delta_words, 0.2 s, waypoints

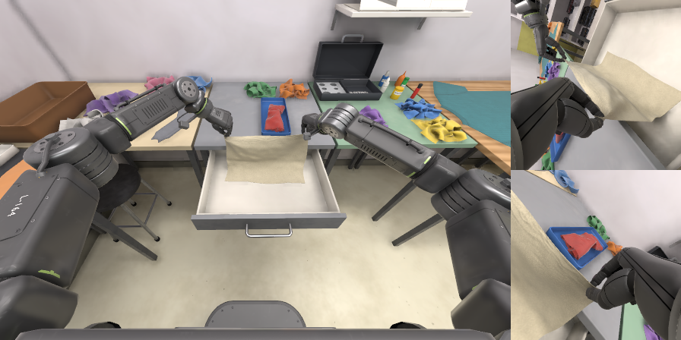R 181 413 531, 0 96 26, -26 -25 93, 0, tips 13 35 103, 15 44 104, 5 38 53, -9 36 47, -18 35 42. L -110 412 531, 0 94 34, -99 -5 13, 0, tips 10 -38 102, 15 -43 104, 5 -38 52, -9 -36 47, -18 -35 43. Base. Head 0 49. Camera 1268, 0 75 66, 100 0 0

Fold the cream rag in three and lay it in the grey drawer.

R down 4 near 21 tipaway 0t501509496i502490496m500500500r500500500l500500500 L left 1 down 9 near 22 tipaway 0t504491497i501510496r500500500l501501501 B500500500
